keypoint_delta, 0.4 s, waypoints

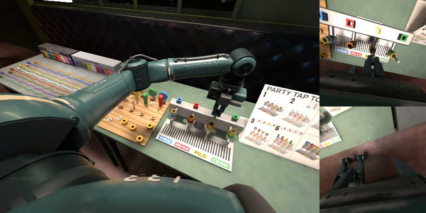R 460 203 -36, 0 100 0, 85 0 -52, 110. L 226 376 342, 0 100 0, 90 0 -43, 9. Base. Head 32 45. Camera 587, 0 71 71, 100 0 0

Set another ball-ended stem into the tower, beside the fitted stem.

R500500500 L500506500492499503508499496 B500500500 E500500
